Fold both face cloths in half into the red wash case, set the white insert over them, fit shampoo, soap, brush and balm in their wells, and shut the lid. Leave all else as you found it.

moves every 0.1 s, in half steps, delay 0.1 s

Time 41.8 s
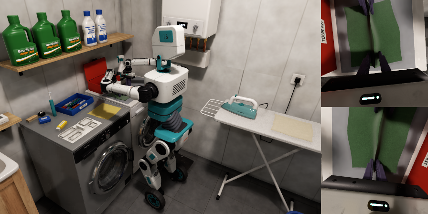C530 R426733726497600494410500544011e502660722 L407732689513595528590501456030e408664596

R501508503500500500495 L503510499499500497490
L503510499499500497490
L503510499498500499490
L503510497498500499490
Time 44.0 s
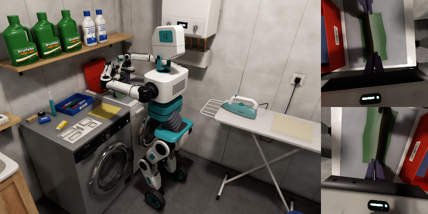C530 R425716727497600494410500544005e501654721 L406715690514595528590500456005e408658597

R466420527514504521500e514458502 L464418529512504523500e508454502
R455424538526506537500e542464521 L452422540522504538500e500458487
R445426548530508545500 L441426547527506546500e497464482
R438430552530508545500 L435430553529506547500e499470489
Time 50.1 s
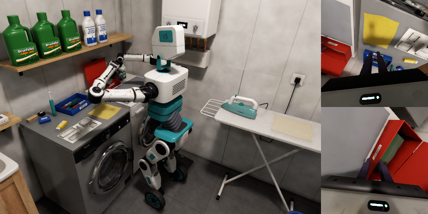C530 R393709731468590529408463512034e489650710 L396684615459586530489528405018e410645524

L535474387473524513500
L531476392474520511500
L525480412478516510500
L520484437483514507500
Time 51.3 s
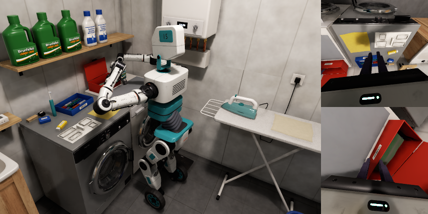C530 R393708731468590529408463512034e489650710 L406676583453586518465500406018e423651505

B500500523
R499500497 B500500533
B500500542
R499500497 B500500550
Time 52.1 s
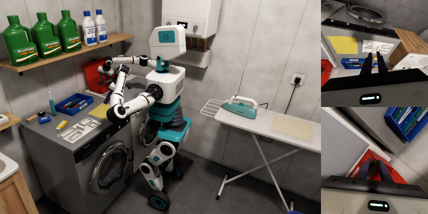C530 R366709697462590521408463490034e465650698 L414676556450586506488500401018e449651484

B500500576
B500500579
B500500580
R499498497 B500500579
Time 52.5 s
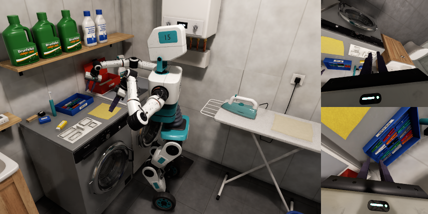C530 R348709658458590511412463469034e444650682 L428676532450586494511500401018e478651471

B500500577
R500500500 B500500574
B500500570
B500500566
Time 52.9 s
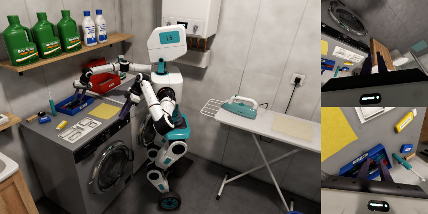C530 R340708614457590501422463449034e427650661 L447676512452586482534500406018e511651464

B500500560
B500500552
R499500502 B500500544
B500500536
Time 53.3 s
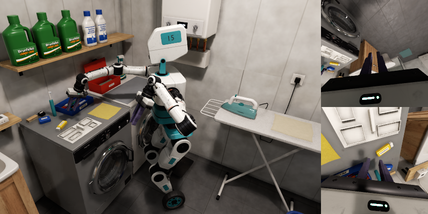C530 R341709581457590493433463436034e418650643 L465676499457586474551500414018e537651464

R499500502 B500500527
R499500502 L497500501 B500500518
R499500504 B500500508
hold
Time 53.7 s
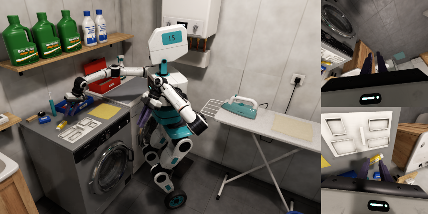C530 R343709565458590489439463430034e414650634 L474676495459586470559500419018e548651466

hold
hold
hold
R523508499513494498500
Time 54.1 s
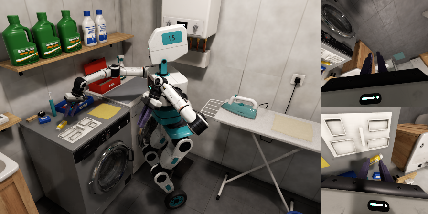C530 R343708565458590489439463430034e414650634 L474676495459586470559500419018e548651466

R549516496528488496500
R567524485542484494500
R574530479548484494500
R560534481543486497500
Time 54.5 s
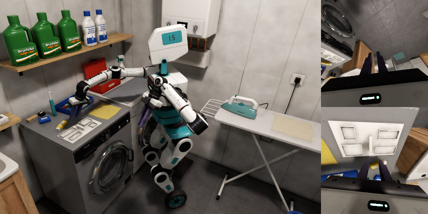C530 R354713563461592507445483418034e417650626 L475676495459586470559500419018e548651466

R539530489532492499500
R518518497516496501500
hold
hold
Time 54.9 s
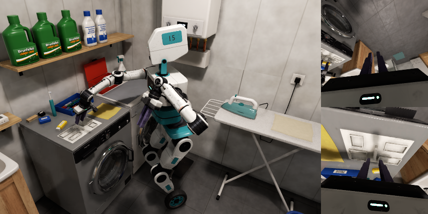C530 R362718561461589522451500413034e424654612 L475676495459586470559500419018e548651466

hold
R498516499
R497534501
R497542501
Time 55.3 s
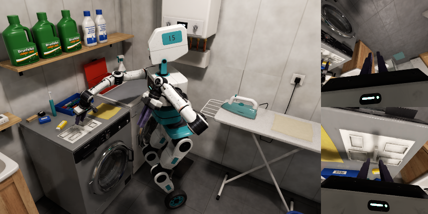C530 R361720561461589522450500413034e424655612 L475676495459586470559500419018e548651466

R497542501
R499540502
R499534502
R498518499
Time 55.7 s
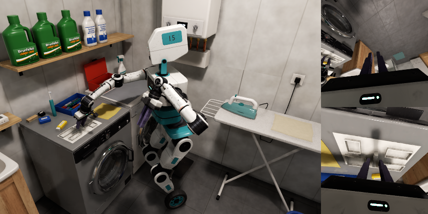C530 R361729562461589522450500413034e423660612 L475676495459586470559500419018e548651466

hold
hold
R502500501500500500466
hold
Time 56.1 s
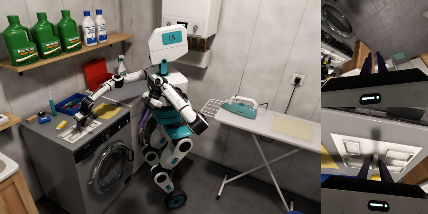C530 R361731561461589522450500413034e424661612 L475676495459586470559500419018e548651466

hold
hold
hold
hold
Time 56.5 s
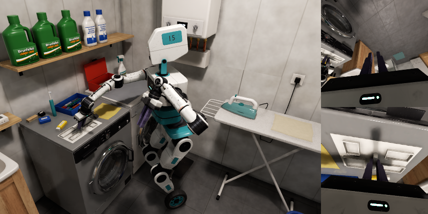C530 R361731562461589522450500413013e424661612 L475676495459586470559500419018e548651466

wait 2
R501468504e497476503 Le498500499
R502436515e485452521
R503422545502500501500
R510428576
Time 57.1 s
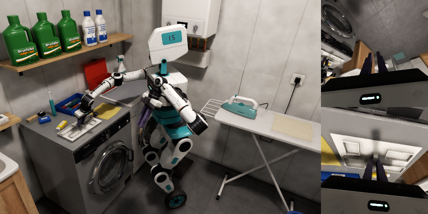C530 R361724563460589522450500413013e422656614 L474676495459586470559500419018e548651466

R515444601
R516462616502502501500
R516478624e482472626
R515488626504502499500e494478622
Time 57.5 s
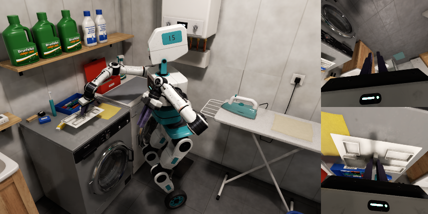C530 R364712583459588523451500413013e414646639 L474676495459586470559500419018e548651466

R515492628e503486618
R513492628e513490619
R511492627503500499500e522496618
R507490626504500501500e530502612
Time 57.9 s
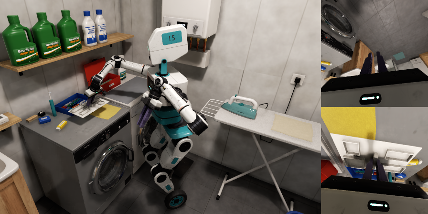C530 R367710611459588524450501413013e414642667 L474676495459586470559500419018e548651466

R504490627e539506609
R504490627504502499500e547510605
R504490627e553514598
R503490626e561520594
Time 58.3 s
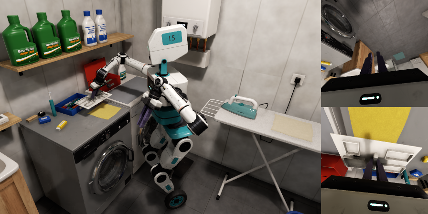C530 R368708639458587525451502413013e423643691 L474676495459586470559500419018e548651466

R501490626502502501500e567526588
R499492625504502501500e570528578
R499490625e571530568
R499490625
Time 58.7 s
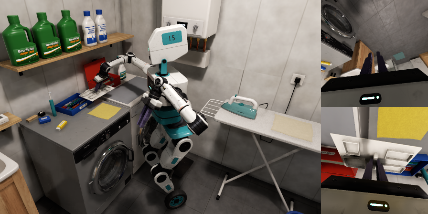C530 R368706667458587527450503413013e437649711 L474676495459586470559500419018e548651466

R497490625503502503500
R495490624
R495490624504500501500
R495490624
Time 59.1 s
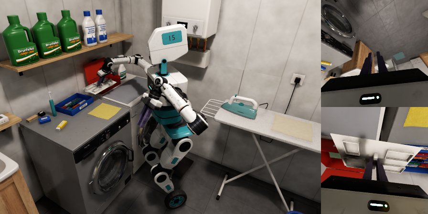C530 R367704694457586528450503414013e453657723 L474676495459586470559500419018e548651466

R494492626
R495492624504502501500e538524512
R493494615e527524506
R494496601503500503500e519516506
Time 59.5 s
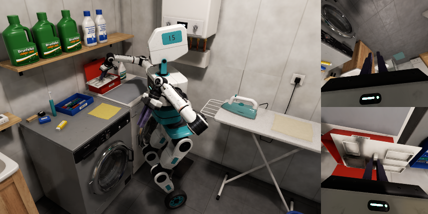C530 R366702722457586529450504413013e463662727 L474676495459586470559500419018e548651466

R496500580
R498504560
R497500530
hold
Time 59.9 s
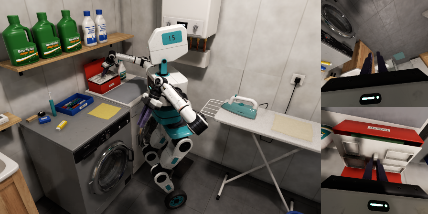C530 R365703740456585529450504413013e467665728 L474676495459586470559500419018e548651466

R500498500
hold
hold
R501502496
R502504492500498500500
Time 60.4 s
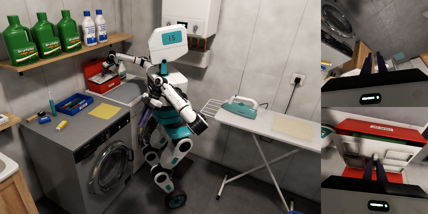C530 R365703742456585530450505413013e467665728 L474676495459586470559500419018e548651466

R502508492
R502510494
R501510496
R501508496
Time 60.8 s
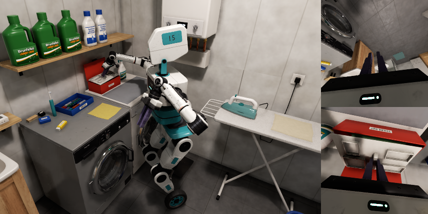C530 R365704740456585529451505413013e468665729 L474676495459586470559500419018e548651466

R502508494
R502508494
R501508496
R501510498
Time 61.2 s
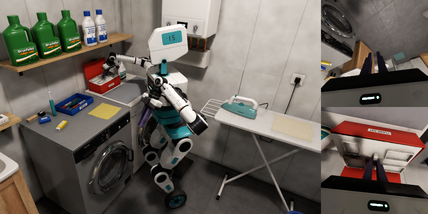C530 R366707739456585529451505413013e468665729 L474676495459586470559500419018e548651466

R503510499
R503510499
R500510500498500499500
R499510502
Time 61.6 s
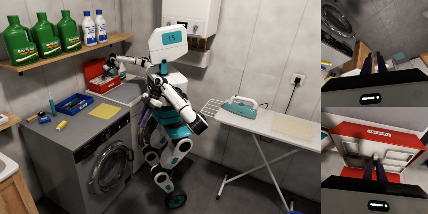C530 R366709739456585529451505413013e469666729 L474676495459586470559500419018e548651466

R500510500498500499500
R500510500499500497500
R499510502497500497500
R499510502495500496500
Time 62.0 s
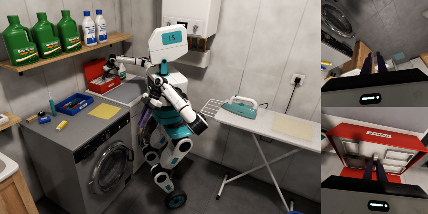C530 R366712739457586528451504413013e469665729 L474676495459586470559500419018e548651466

R499510502494500498500
R500510500496500499500
R501510503497500497500
R499510502495500496500
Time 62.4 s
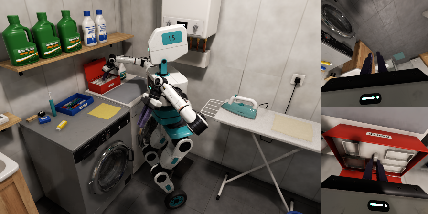C530 R366714740459588525451502413013e468665729 L474676495459586470559500419018e548651466

R500510500
R500510500498500499500
R500510500
R500510500
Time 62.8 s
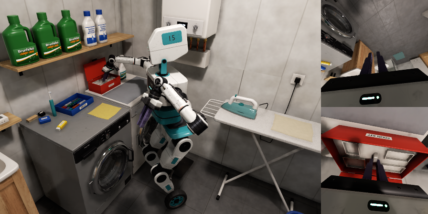C530 R365717740460589522451500413013e467665728 L474676495459586470559500419018e548651466

R500510500
hold
hold
hold
